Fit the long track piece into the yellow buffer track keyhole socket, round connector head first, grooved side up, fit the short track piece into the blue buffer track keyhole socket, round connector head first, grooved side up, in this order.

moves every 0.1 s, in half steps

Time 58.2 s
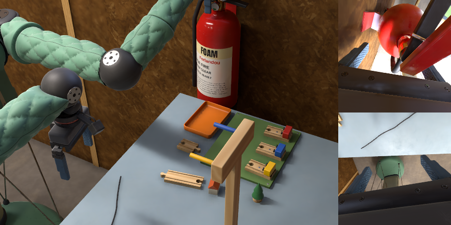C539 R434716477500600500466500406110e343682392 L527699635500600500466500406110e454698549

R499498503500500500460 L497498504
R504502507500510500460 L497498504
R515510515500528500460
R529520523500546500471
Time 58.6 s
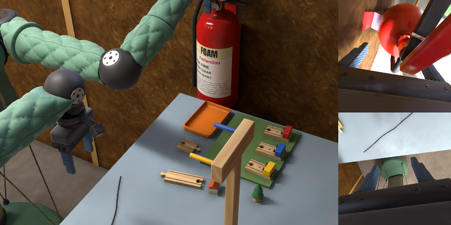C539 R436718478500600500452500412062e345682393 L526699635500600500466500406110e454698549

R538528531500562500500e548494517
R542532534500572500500e553490521
R545534535499578498500e553492521
R545534535499578498500e557496523
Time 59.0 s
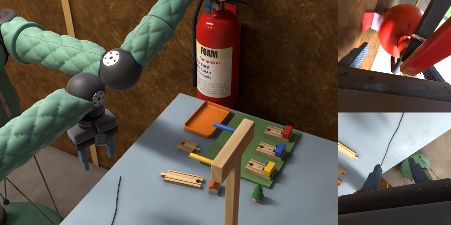C539 R446726485500600500413500450060e355679397 L527700635500600500466500406110e454698548

R547534535500578500500e560498526
R546534534500576500500e558500525
R546536536499578498500e559500529
R546534536499578498500e557500528
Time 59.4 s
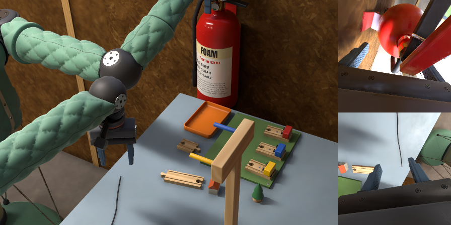C539 R456735492500600500400500506060e366677402 L527699635500600500466500406110e454698548

R545534535500578500500e559500531
R545534535500578500500e556500531
R546534536499578498500
R546534534499578498500
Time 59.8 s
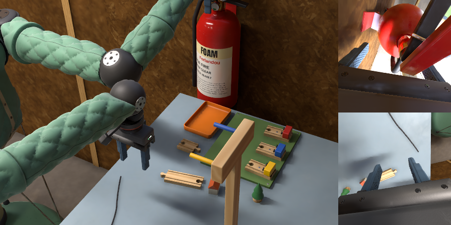C539 R467743499499600500420500561060e377675409 L527699635500600500466500406110e454698548

R547536535499580498500
R546534534499576498500e555504538
R545534535499576498500e555502541
R546534536499578498500e556506542
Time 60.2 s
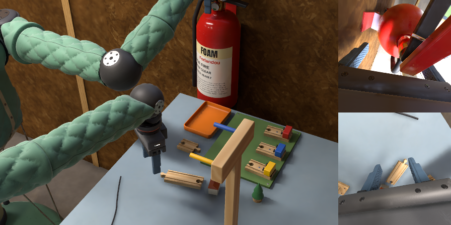C539 R477751507499600500468500595060e388675417 L527699635500600500466500406110e454698548

R545536535500578500500e556510542
R544544533502574499500
R540554530499568498500
R530556525499554498500
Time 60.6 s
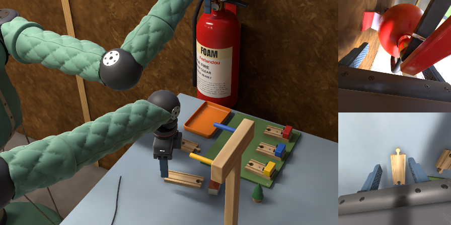C539 R486761512499600500516500599060e399676425 L527699635500600500466500406110e454697548

R518546515499534498500
R507530508499518498500
R500510504
hold
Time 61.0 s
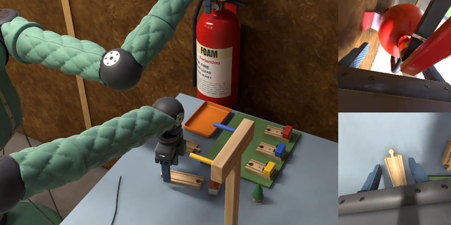C539 R488768514500600500532500595060e402679428 L527699635500600500466500406110e454697548

R498498501502500499500
hold
hold
hold
R497494504
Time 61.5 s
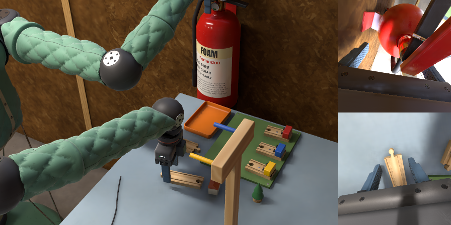C539 R488768514500600501532499595060e402680428 L527699635500600500466500406110e454697548

hold
R497494502
hold
hold
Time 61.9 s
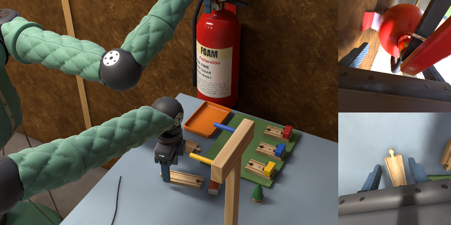C539 R488768514500600500532499595060e402679427 L527699635500600500466500406110e454697548

R499500503
R499510503498500501500
R500522500
R500524500
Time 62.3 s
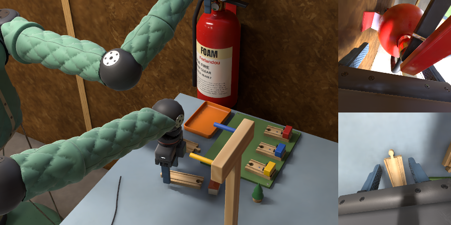C539 R488771514500600500532500595060e403681428 L527699635500600500466500406110e454697548

R498516501e511512508
R498508501e512510509
R498500501
hold
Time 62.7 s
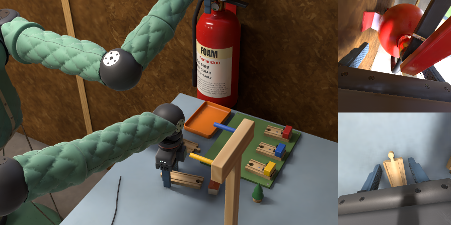C539 R488773514500600500532500595060e403681428 L527699635500600500466500406110e454697548

R498496501500500500460
R498496501500500500460
R498496501500500500460
R499498503500500500490
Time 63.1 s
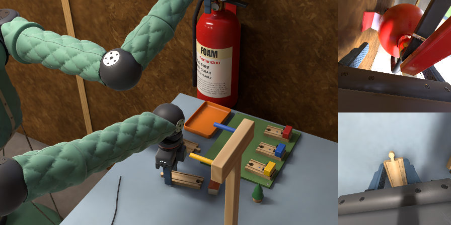C539 R488773514500600500532500595039e403681428 L527700635500600500466500406110e454697548

R499494503500500500490
R498480501500500500490
R498462501
R498448501
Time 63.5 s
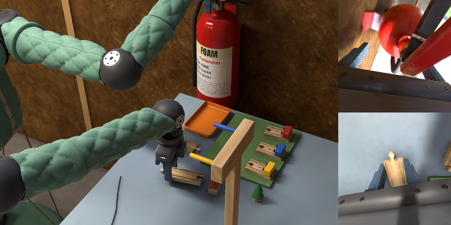C539 R488768514500600500532500595039e402679428 L527700635500600500466500406110e454697548

R497446502
R499452503
R499464503
R499480503
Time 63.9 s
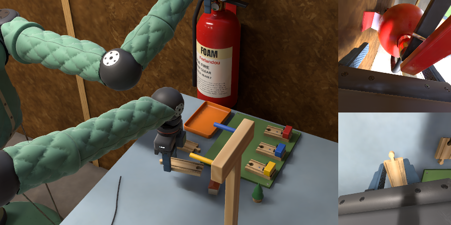C539 R488759514500600500532500595039e401675428 L527699635500600500466500406110e454697548

hold
R498498501
hold
R499498503499498498500
R506496503499486498500
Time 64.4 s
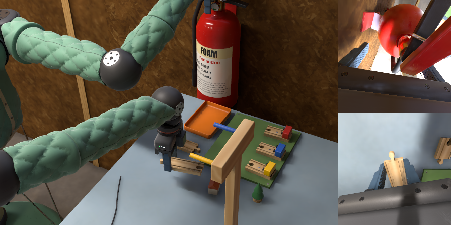C539 R489759514500600500530500595039e400675428 L527699635500600500466500406110e454697548

R515496506500468500500
R524496510500450500500e527522519
R530496513500438500500e532524524
R533494514500432500500e532526524
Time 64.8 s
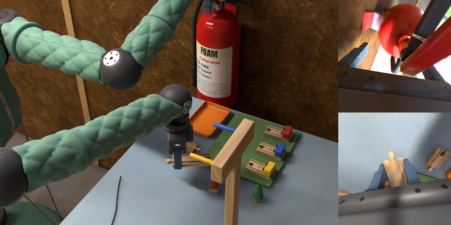C539 R493759516500600500497500600039e404678430 L527700635500600500466500406110e454697548

R535496513499430498500
R535496513499426498500
R535494513500428500500
R535496513500428500500
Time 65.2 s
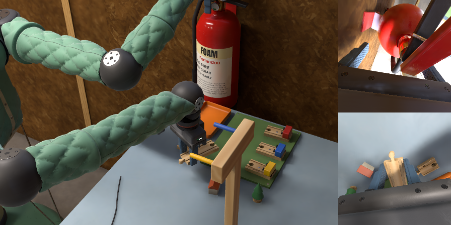C539 R501759518500600500446500584039e409682434 L527700635500600500466500406110e454697548

R537496514500426500500
R536494512499426498500e530526529
R535496513501426497500e530526529
R535494513502426499500e531528531
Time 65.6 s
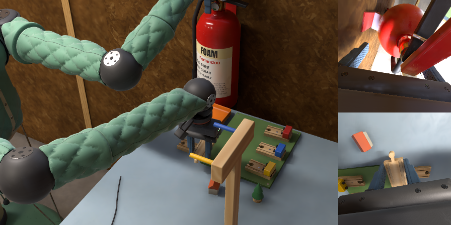C539 R510759521500600500409501542039e414686439 L527700636500600500466500406110e454697548

R534494511500428500500
R535496513499428498500
R535496513499426498500
R536496512500426500500
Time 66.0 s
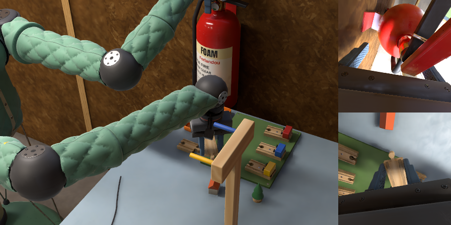C539 R519758524501600500402501482039e419690444 L527700636500600500466500406110e454697548

R536496512500426500500
R536498512500426500500
R538500515499428498500e533524546
R545514516499434498500e536532553
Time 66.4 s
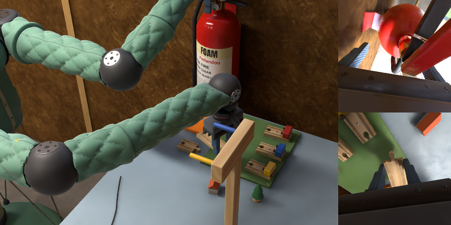C539 R528759526501600500425500434039e424693451 L527700636500600500466500406110e454697548

R551526517500444500500e538540559
R545532514500462500500
R531524510499478498500
R515510506
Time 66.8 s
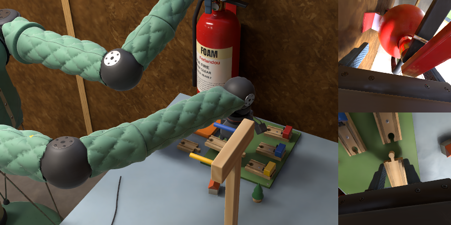C539 R537765529500600500444500417039e429698460 L527700636500600500466500406110e454697548

hold
R496496500502500499500
L497496499
R500500496
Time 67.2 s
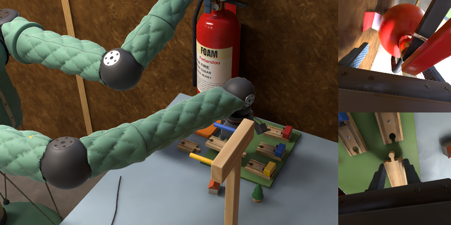C539 R537765529501600500444501417039e429699461 L527700636500600500466500406110e454697548

R510502485
R519506476
R518506474
R512504480
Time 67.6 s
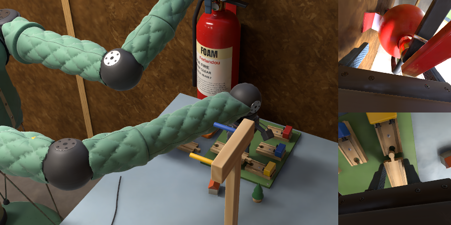C539 R541767525500600501444501417039e430701461 L527700636500600500466500406110e454697548

R506500490
R501496497
hold
R497496499
R497498499500498500500
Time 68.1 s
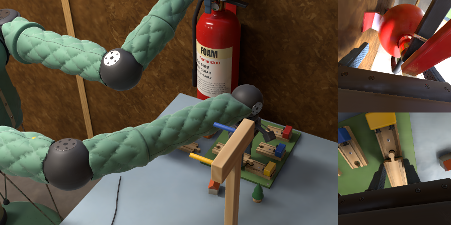C539 R541767524501600500444501417039e430701461 L527700636500600500466500406110e454697548

hold
hold
R497500499
R497506499
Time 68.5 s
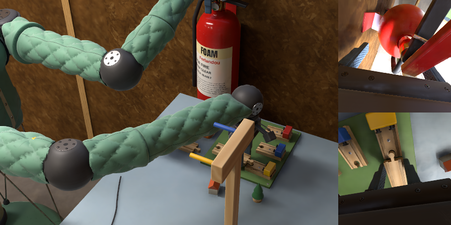C539 R541768524500600500445501416039e430701461 L527700636500600500466500406110e454697548

R497510499
R497510499
R497510499
R497508499
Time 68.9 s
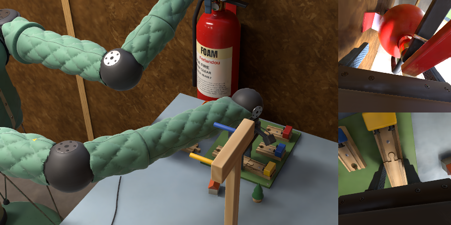C539 R541771524500600500445501416039e430703461 L527700636500600500466500406110e454697548

hold
hold
R498500501498500501521
hold
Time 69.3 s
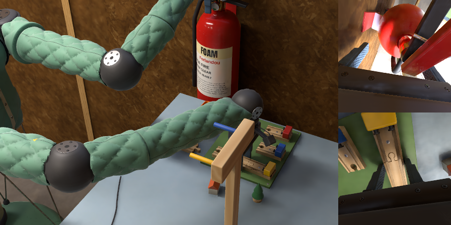C539 R541771524500600500445500416056e430703462 L527700636500600500466500406110e454697548

hold
hold
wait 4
R496496497
hold
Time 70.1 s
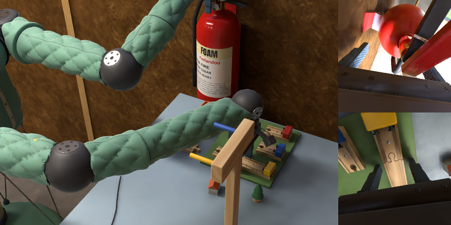C539 R541771523500600500445500416060e430703462 L527700636500600500466500406110e454697548

hold
hold
R496474500
R492452502
